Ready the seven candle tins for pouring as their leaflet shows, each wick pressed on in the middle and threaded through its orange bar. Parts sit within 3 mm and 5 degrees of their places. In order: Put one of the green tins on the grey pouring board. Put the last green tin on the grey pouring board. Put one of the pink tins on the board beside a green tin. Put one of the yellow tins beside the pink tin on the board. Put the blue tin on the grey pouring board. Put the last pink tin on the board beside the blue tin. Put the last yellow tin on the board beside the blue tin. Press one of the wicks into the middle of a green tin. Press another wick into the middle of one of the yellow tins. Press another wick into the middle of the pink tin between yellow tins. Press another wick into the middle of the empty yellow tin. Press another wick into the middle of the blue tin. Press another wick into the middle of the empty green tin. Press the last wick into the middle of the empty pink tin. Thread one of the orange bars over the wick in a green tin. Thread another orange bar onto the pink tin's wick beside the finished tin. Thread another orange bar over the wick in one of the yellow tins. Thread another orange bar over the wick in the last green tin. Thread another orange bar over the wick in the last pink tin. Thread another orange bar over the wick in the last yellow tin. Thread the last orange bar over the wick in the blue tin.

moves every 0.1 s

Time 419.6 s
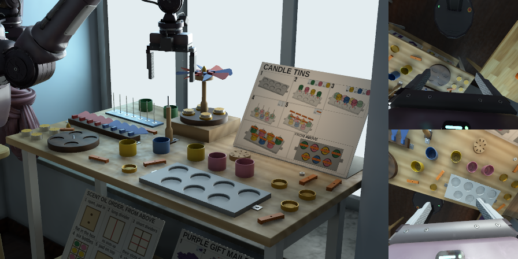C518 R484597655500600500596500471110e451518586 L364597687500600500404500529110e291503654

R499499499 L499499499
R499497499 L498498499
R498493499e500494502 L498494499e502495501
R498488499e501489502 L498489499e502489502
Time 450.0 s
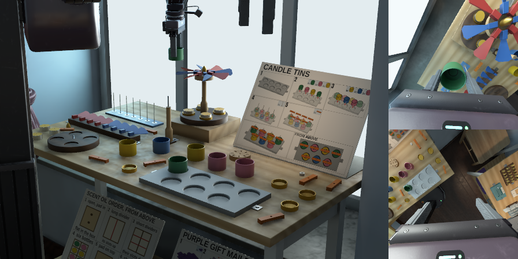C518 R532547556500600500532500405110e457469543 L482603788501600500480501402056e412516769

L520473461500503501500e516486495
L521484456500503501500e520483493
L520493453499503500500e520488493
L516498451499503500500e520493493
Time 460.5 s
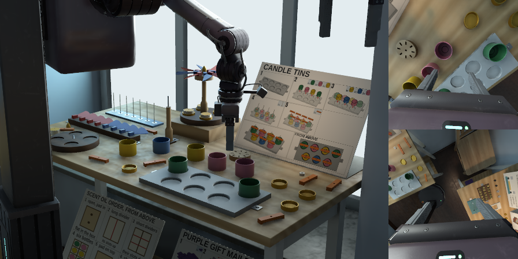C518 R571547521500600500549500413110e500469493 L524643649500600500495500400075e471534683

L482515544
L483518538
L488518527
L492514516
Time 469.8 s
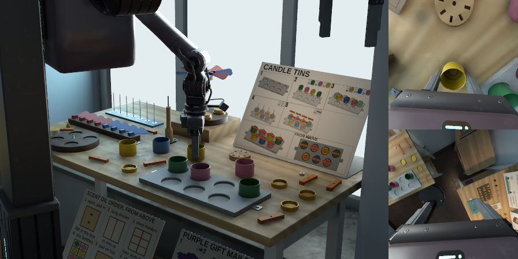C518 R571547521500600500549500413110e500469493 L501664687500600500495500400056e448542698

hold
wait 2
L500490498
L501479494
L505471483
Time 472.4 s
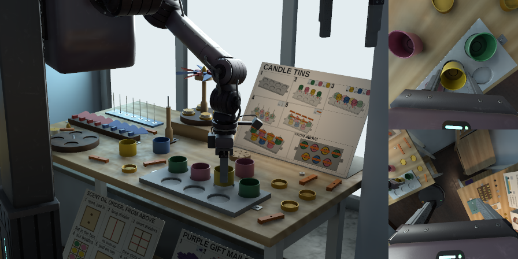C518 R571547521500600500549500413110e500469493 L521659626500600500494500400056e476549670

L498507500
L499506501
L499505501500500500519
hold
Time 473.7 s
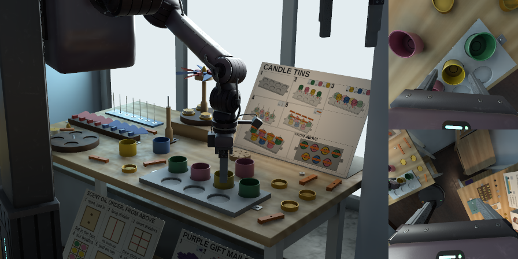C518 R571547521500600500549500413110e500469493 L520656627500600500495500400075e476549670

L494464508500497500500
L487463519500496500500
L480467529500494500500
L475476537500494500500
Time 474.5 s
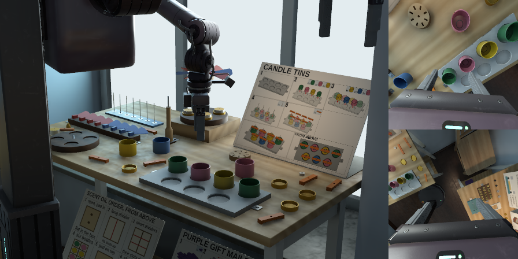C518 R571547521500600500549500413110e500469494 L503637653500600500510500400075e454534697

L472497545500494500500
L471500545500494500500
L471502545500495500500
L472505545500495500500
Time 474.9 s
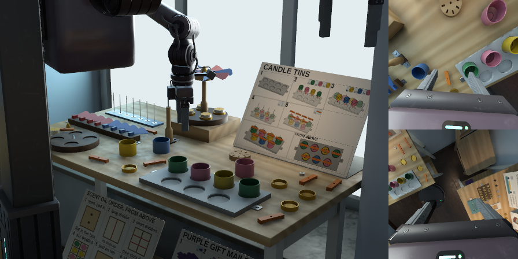C518 R571547521500600500549500413110e500469493 L490637675500600500519500402075e435532705

L473508544500494500500
L473513543500494500500e470497505
L474517541500494500500
L476521536500495500500
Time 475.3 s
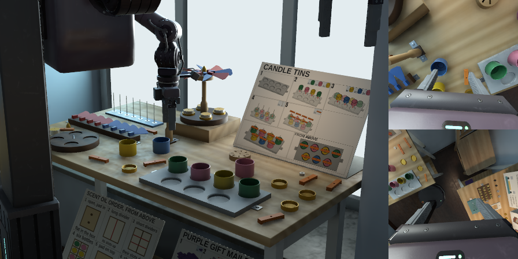C518 R571547521500600500549500413110e500469493 L478644694500600500528500404075e420531708

L478524531500495500500
L485521522
L491515512501498500500
L496507505
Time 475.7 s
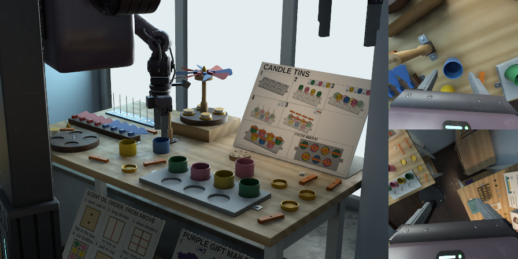C518 R571547521500600500549500413110e500469493 L473652702500600500532500405075e416534708

hold
L499499500
hold
L499501500
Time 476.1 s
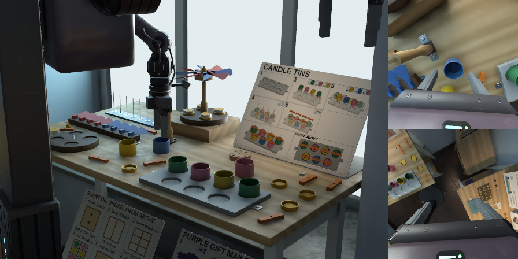C518 R571547521500600500549500413110e500469493 L472652703500600500533500406075e416534708

L499507499
L499515499
L499520499
L499521499
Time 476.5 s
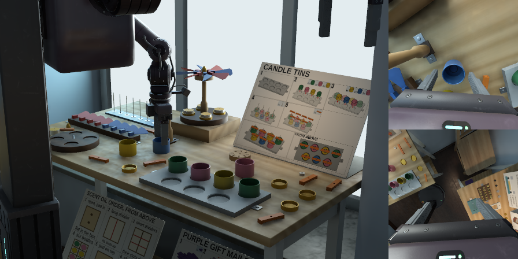C518 R571547521500600500549500413110e500469493 L472660702500600500533500405075e419537707

L499516499
L499510499
L499505500
hold
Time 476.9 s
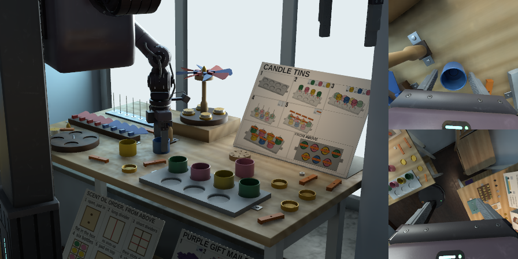C518 R571547521500600500549500413110e500469493 L472664702500600500533500405075e421539706

hold
L500499500500500500478
hold
hold
hold
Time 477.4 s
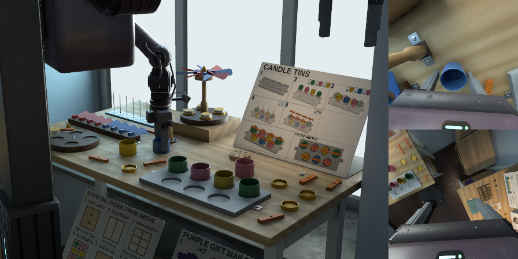C518 R571547521500600500549500413110e500469493 L472664702500600500533500405059e421540706

hold
hold
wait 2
L499489497
L501478493
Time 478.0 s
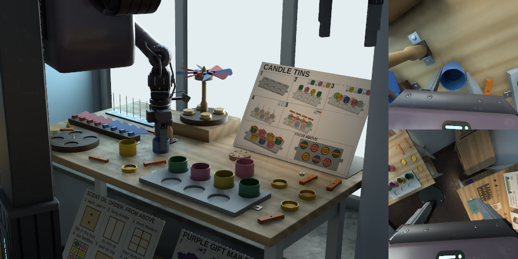C518 R571547521500600500549500413110e500469493 L472662702500600500533500405056e420539707

L505471481
L508468468e502488502
L511470460e509491501
L512475455e515495500
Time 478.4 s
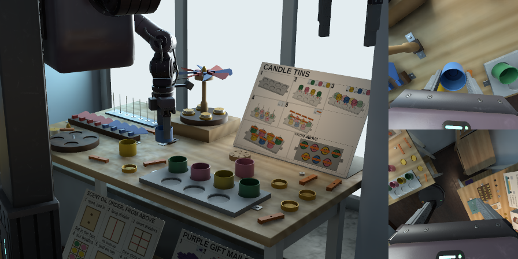C518 R571547521500600500549500413110e500469493 L476649690500600501533501406056e420534707

L512480452499500500500e523499497
L512485451
L511490449
L510494448
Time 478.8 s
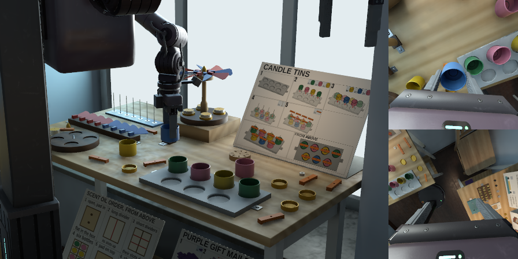C518 R571547521500600500549500413110e500469494 L482642668500600500533500406056e431535706

L510498448
L511501448
L512503448
L513506449e545513472
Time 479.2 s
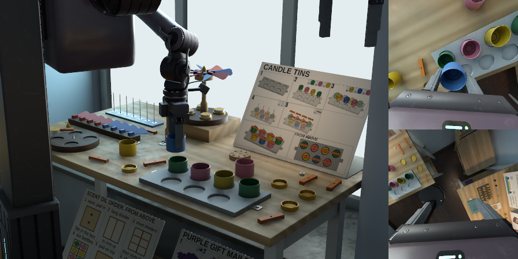C518 R571547521500600500549500413110e500469493 L488642645500600500533500406056e448541698

L515509450
L517513453
L517520461
L517525470
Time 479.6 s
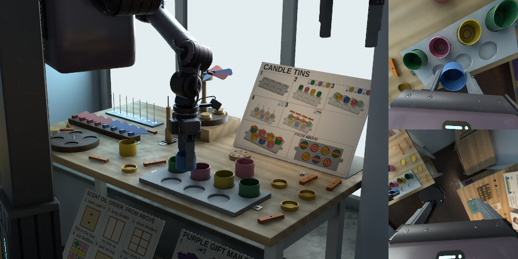C518 R571547520500600500549500413110e500469493 L496649624500600500533500406056e465548684

L513524482
L507518492
L502509498
hold
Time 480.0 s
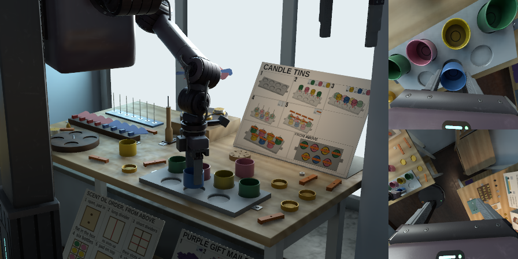C518 R571547521500600500549500413110e500469493 L500657619500600500533500406056e469554677

L499499501
hold
L499500500
L499504501
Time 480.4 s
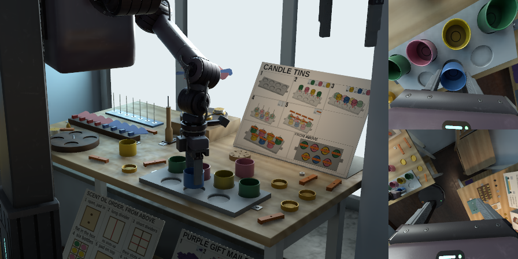C518 R571547521500600500549500413110e500469493 L500657619500600500533500406056e469554677

L499508501
L499509500
L499508500
L498506501
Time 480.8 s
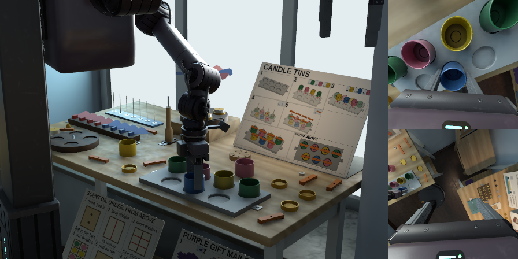C518 R571547521500600500549500413110e500469493 L500661619500600500533500405056e469555676

L498504501500500500518
L499502501
hold
hold
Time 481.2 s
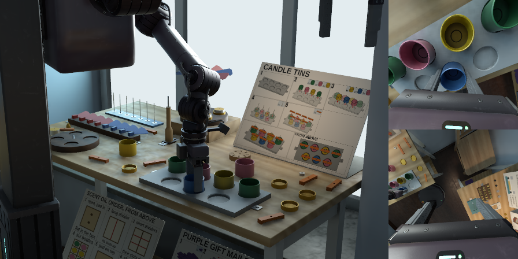C518 R571547521500600500549500413110e500469493 L500662619500600500533500405058e468556675

hold
hold
hold
hold
L498490500
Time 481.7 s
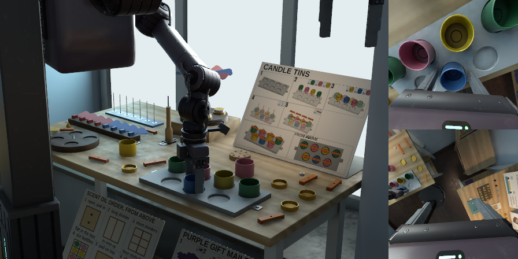C518 R571547521500600500549500413110e500469493 L500663619500600500533500405074e468556675

L499480500
L502473502500500500503
L505469504
L514471509
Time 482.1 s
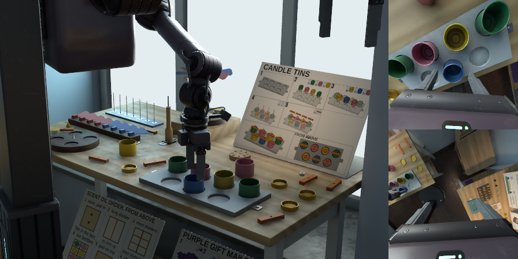C518 R571547521500600500549500413110e500469493 L501651620500600500532500405074e469551679

L523476514
L531484520
L537492525
L539497528
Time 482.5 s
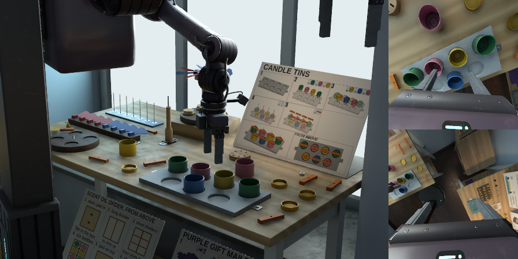C518 R571547521500600500549500413110e500469493 L515644628500600500533500405077e471545679

L537501530e509492492
L534504532
L531506534500499499500
L525510534
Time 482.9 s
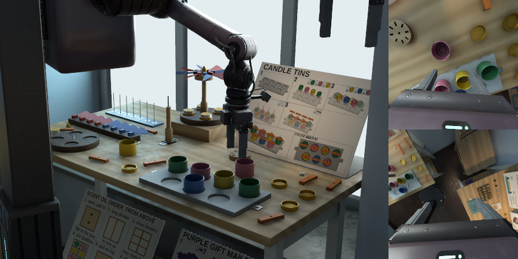C518 R571547521500600500549500413110e500469493 L531646643499600500533500406077e474543676

L518513532
L509513524
L504511515
L500506508
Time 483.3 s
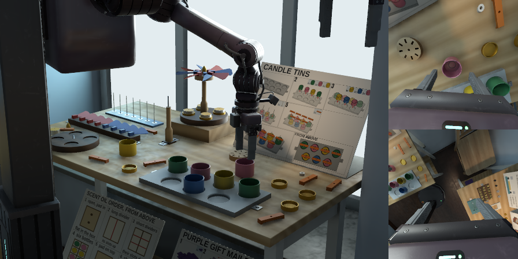C518 R571547521500600500549500413110e500469493 L537652653500600499533500406077e475545673

hold
hold
hold
L499499500
hold
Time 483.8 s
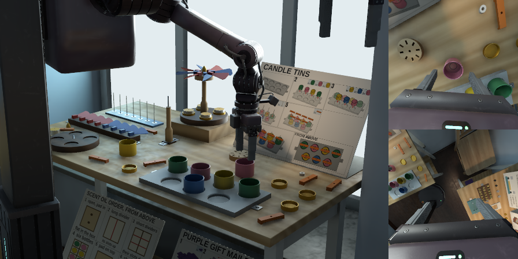C518 R571547521500600500549500413110e500469493 L537652654500600500533500406077e475546673

L498503500
L498511500
L498518500
L498521500
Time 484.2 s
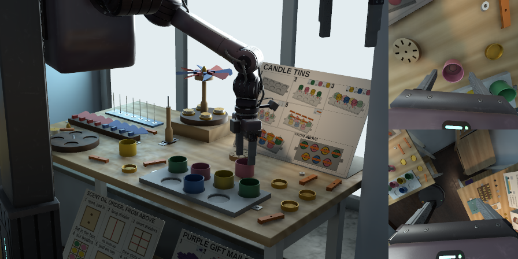C518 R571547521500600500549500413110e500469493 L537657654500600500533500406077e476548670

L498519500
L498513500
L498507501
hold
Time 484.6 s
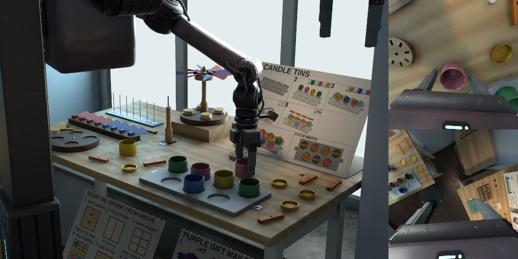C518 R571547521500600500549500413110e500469493 L537664654500600500533500406077e476552667

hold
L498499500501500500475
hold
hold
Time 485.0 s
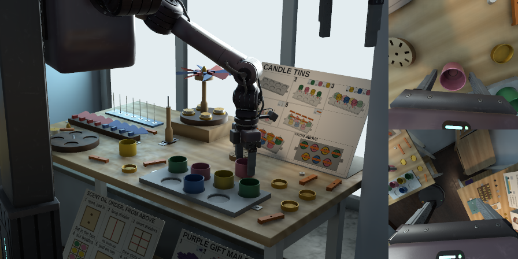C518 R571547521500600500549500413110e500469493 L537664654500600500533501406072e476552666

hold
hold
hold
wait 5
L497499501
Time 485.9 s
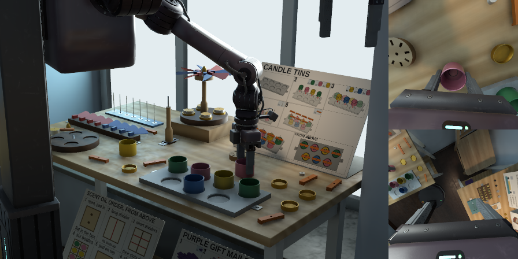C518 R571547521500600500549500413110e500469493 L537664654500600501533501406055e476552666

hold
L498499500
hold
L498498500
L498491499
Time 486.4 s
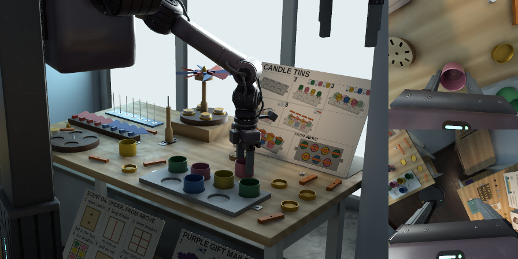C518 R571547521500600500549500413110e500469493 L537664654500600501533501406055e476552667

L499482497
L498474488
L496470479
L492470470
